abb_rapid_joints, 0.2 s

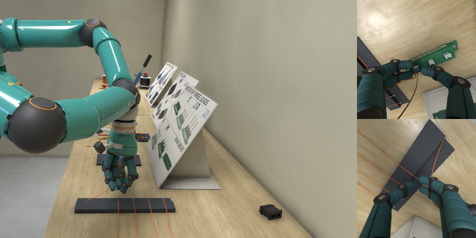R joints 71 49 -55 103 72 -95 -67, 468 -154 50, 0 0 -100, -65 76 0, 10, tips 0 -14 145, 12 13 146, -12 13 146. L joints 115 24 -109 83 108 -58 -45, 469 -32 44, -1 0 -100, 48 87 0, 14, tips 0 17 130, 12 -14 130, -12 -14 131. Torso joints 451. Base. Camera 420 -1020 435, 21 95 -22, 98 -19 9
T_ROB_R: MoveAbsJ [71.4,49.5,-55.2,102.6,72.1,-94.7,-67.4], vmax, fine, tool0;
T_ROB_R: g_MoveTo 10.0;
T_ROB_R: Set_thumb [0.0,-14.3,145.2];
T_ROB_R: Set_index [11.5,13.0,146.2];
T_ROB_R: Set_middle [-11.5,12.7,146.3];
T_ROB_L: MoveAbsJ [115.2,24.4,-108.9,82.5,107.5,-58.2,-44.5], vmax, fine, tool0;
T_ROB_L: g_MoveTo 13.6;
T_ROB_L: Set_thumb [0.0,16.8,130.1];
T_ROB_L: Set_index [11.5,-13.7,130.3];
T_ROB_L: Set_middle [-11.5,-14.1,130.8];
Set_torso [451.1];
Set_base [0.0,0.0,0.0];

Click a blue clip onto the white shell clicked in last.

T_ROB_R: g_MoveTo 10.2;
T_ROB_R: Set_thumb [0.0,-13.8,145.3];
T_ROB_R: Set_index [11.5,12.2,146.2];
T_ROB_R: Set_middle [-11.5,13.0,146.4];
T_ROB_L: MoveAbsJ [115.5,24.2,-109.0,82.5,107.3,-58.4,-44.5], vmax, fine, tool0;
T_ROB_L: g_MoveTo 12.3;
T_ROB_L: Set_thumb [0.0,15.7,129.5];
T_ROB_L: Set_index [11.5,-13.8,130.3];
T_ROB_L: Set_middle [-11.5,-14.3,130.7];
Set_base [0.0,0.1,0.0];
